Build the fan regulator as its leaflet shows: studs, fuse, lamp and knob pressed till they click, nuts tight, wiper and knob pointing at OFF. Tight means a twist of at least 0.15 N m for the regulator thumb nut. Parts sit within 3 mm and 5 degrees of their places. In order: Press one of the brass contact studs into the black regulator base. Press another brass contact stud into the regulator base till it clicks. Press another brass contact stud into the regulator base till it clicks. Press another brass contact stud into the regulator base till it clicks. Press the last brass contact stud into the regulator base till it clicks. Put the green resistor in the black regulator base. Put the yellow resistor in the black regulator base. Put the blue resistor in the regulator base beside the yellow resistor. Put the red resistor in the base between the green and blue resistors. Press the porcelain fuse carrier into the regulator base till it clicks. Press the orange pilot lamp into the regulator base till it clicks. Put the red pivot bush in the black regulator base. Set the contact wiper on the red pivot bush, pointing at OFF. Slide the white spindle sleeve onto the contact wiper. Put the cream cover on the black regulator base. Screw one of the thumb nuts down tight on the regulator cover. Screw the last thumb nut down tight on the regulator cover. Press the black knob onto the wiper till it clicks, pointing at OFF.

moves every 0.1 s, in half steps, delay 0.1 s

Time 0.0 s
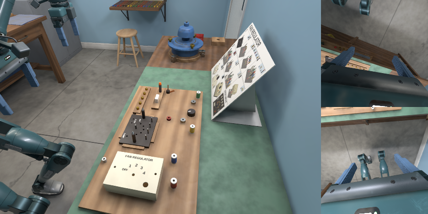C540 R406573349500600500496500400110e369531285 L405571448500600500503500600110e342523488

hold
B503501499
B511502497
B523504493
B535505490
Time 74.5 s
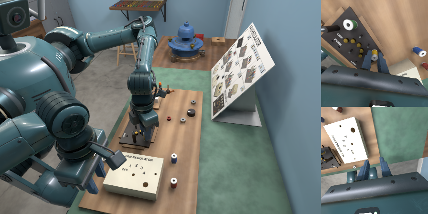C540 R461603304500600500480500402030e407552252 L485627360500600500552500415017e484560435

L500500500500500500509
hold
hold
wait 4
R506496504500502500500 L500492500
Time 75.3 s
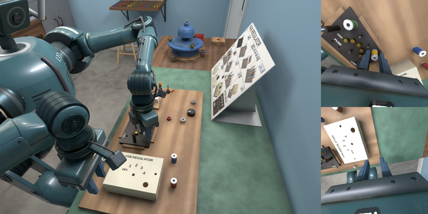C540 R461603304500600500480500402030e407552252 L485627360500600500552500415026e484560435

R514490510500506500500 L500478500
R528490520500514500500 L501456502500500500504e494474502
R544496532500524500500 L501436504e491464505
R561502543500532500500 L504426518e489462518
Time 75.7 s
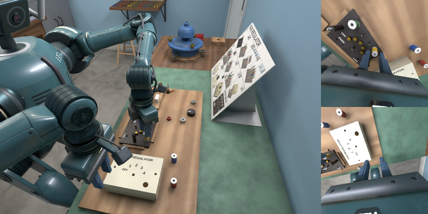C540 R465601307500600500473500404030e410550254 L485620361500600500552500415026e484557435

R572510552500538500500 L503424541e487464542
R576514557500540500500 L501432567e484470566
R578518557502540499500 L500448584e482482580
R577524555502538499500 L502464594e479492589
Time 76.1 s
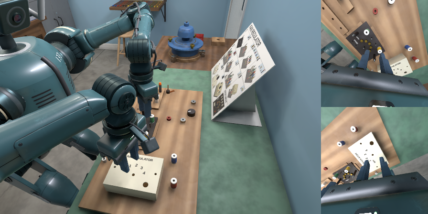C540 R480603318500600500447499415030e426545264 L485605371500600499552499415030e481550444

R577528555499538498500 L501474599e474498593
R577530555499538498500 L501482599502500499500e469504592
R574532553502540499500 L500488601e464512590
R568536547502538499500 L501492601e458516590
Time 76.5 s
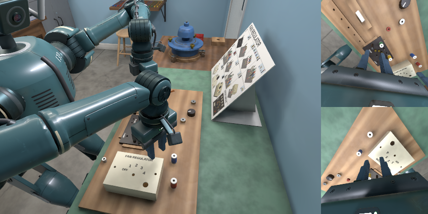C540 R497609330500600500425500434030e441545278 L485599392500600499552499415030e475549464

R559538539499534498500 L501496601e453520587
R544538530499524498500 L501502601
R527534518499512498500 L501506601502500499500
R513522508500506500500 L500508597
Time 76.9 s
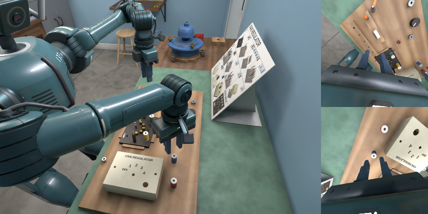C540 R508617338500600500413500451030e451550290 L485599414500600499552500415030e465554483

R505510503 L499510587
R500502500 L501514567
L500516546
L500514525
